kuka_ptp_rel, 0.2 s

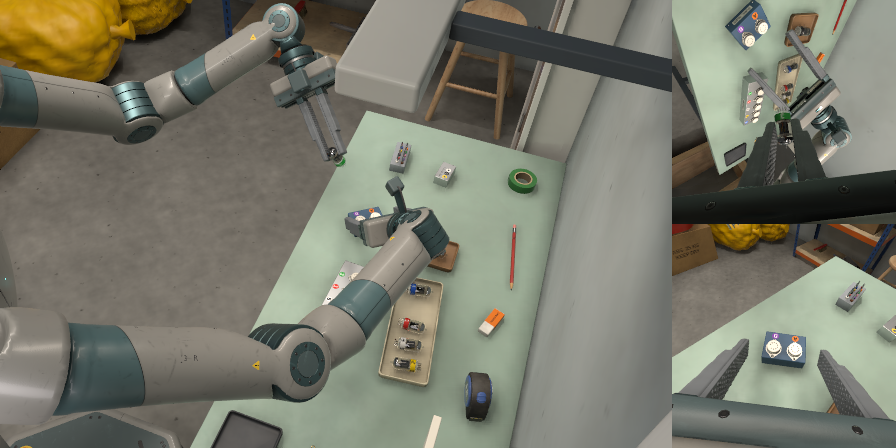R joints 55 6 -49 48 -95 63 -65, 767 75 907, 9 75 -66, 99 -12 0, 94. L joints 44 20 -11 78 -99 98 79, 701 142 1058, 4 -83 -56, 79 -32 53, 20. Torso joints 825. Camera 275 -699 1942, 30 58 -76, 91 -42 4

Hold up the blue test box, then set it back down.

R: PTP_REL {A1 -0.05, A2 -0.73, A3 0.03, A4 -1.60, A5 0.14, A6 -0.42, A7 -1.17}
L: PTP_REL {A1 -0.08, A2 0.02, A3 0.01, A4 0.18, A5 0.02, A6 0.00, A7 0.11}
L: GRIP(0.1)
